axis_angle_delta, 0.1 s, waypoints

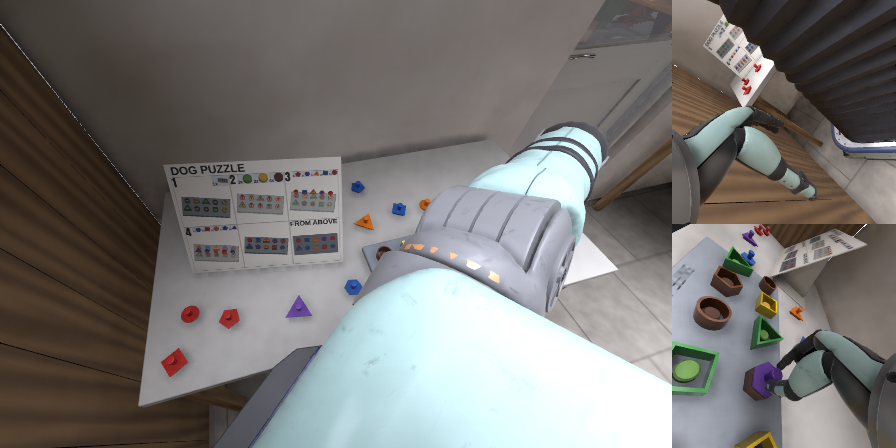R 4 -680 830, 1 0 -100, 94 35 0, 10, tips 13 23 104, 13 53 105, 5 38 52. L 67 329 815, 0 0 -100, -62 79 0, 81, tips 13 10 103, 18 -89 104, 3 -90 105. Base. Head -55 52. Camera 47 -63 1475, 33 -50 -80, -82 -57 2

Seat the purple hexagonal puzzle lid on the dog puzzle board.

right position: 0.0 0.0 1.5; rotation: 0.41 0.58 -0.70 0.7; gripper: 2.5; thumb: 0.0 -0.9 0.0; index: 0.0 1.1 0.1; middle: 0.0 -0.1 0.7
left position: 0.0 0.0 0.0; rotation: -0.91 0.40 -0.08 0.6
head: 0.4 -0.1
